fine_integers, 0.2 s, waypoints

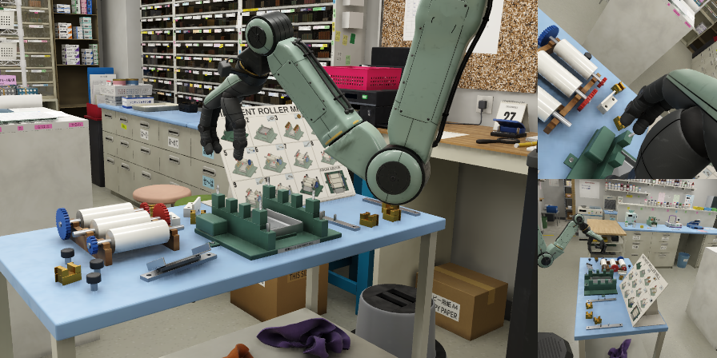R 523 30 220, -1 -6 -100, 96 -28 0, 64, tips 19 17 148, 31 100 150, 8 100 150, -14 48 80. Base. Camera -177 960 420, 52 -82 -22, -84 -54 2
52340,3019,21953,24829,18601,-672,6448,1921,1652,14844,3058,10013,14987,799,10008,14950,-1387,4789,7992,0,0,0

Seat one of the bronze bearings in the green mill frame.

54690,8298,24620,24514,18886,-927,4685,1926,2554,14844,3059,8916,14989,799,8909,14951,-1390,4790,7982,-2,0,1
